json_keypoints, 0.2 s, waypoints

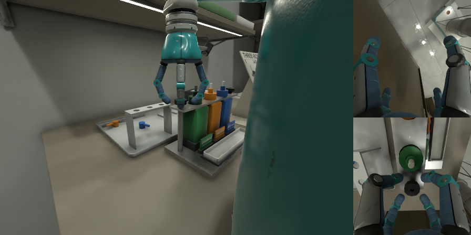R 274 -356 149, 0 0 -100, -47 88 0, 45, tips 0 -29 122, 29 0 123, 0 29 123, -29 0 123. L 359 397 278, 0 0 -100, 0 -100 0, 126, tips 0 73 123, 73 0 123, 0 -73 123, -73 0 123. Base. Head -60 20. Camera 123 -80 222, 47 -81 -35, -86 -51 0
{"right": {"points": [274.5, -355.4, 269.3, 289.3, -384.5, 149.3, 258.5, -326.9, 149.3], "thumb": [0.0, -29.3, 122.4], "index": [28.9, 0.0, 123.0], "middle": [0.0, 29.4, 122.6], "ring": [-29.4, 0.0, 122.8]}, "left": {"points": [358.9, 397.2, 397.8, 358.5, 324.1, 277.8, 358.7, 470.2, 277.7], "thumb": [0.0, 72.7, 123.1], "index": [72.8, 0.0, 123.1], "middle": [0.0, -72.8, 123.1], "ring": [-72.8, 0.0, 123.1]}, "base": [0.0, 0.0, 0.000], "head": [-1.039, 0.357]}

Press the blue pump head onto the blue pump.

{"right": {"points": [274.6, -355.0, 270.3, 289.8, -384.8, 150.3, 258.3, -326.0, 150.2], "thumb": [0.0, -29.5, 122.3], "index": [29.3, 0.0, 122.9], "middle": [0.0, 30.0, 122.6], "ring": [-30.4, 0.0, 122.7]}, "base": [-0.1, 0.0, 0.000]}
